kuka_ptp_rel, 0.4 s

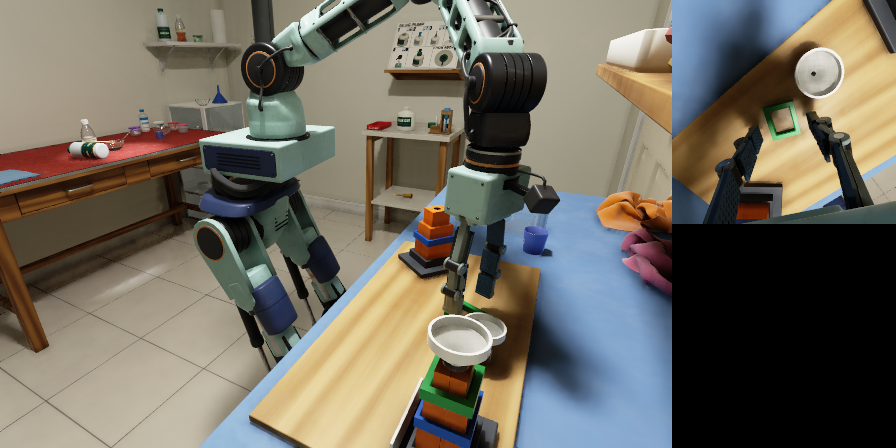R joints -3 60 -49 89 50 57 -34, 516 -267 59, -2 -2 -100, -46 -89 2, 65. Torso joints 375. Camera 547 -771 369, -40 83 -39, 90 43 -2

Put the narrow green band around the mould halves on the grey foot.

PTP_REL {A1 0.13, A2 0.19, A3 0.20, A4 -0.03, A5 0.10, A6 -0.21, A7 -0.06}
